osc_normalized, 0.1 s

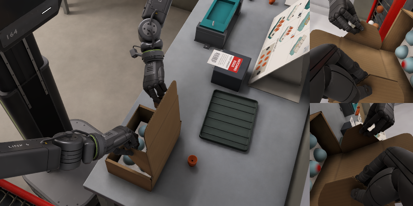R 503 -55 189, 50 26 -83, -9 96 25, 0, tips 12 29 103, 19 39 104, 5 42 102, -8 36 47, -18 35 43. L 466 120 189, 55 -4 -83, -30 92 -25, 0, tips 12 -30 104, 19 -39 104, 4 -43 102, -9 -36 47, -18 -35 43. Base. Camera 797 -353 989, -34 46 -82, 80 60 0

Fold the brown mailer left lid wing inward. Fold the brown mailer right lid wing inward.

[-0.037, -0.010, -0.033, 0.009, -0.097, 0.014, 1.00, 0.000, 0.000, 0.000, 0.000, 0.000, 0.000, 0.000, 0.000, 0.000, 0.000, 0.000, 0.000, 0.000, 0.000, 0.000, -0.036, -0.009, -0.034, 0.030, -0.093, -0.013, 1.00, 0.000, 0.000, 0.000, 0.000, 0.000, 0.000, 0.000, 0.000, 0.000, 0.000, 0.000, 0.000, 0.000, 0.000, 0.000, 0.000, 0.000, 0.000]
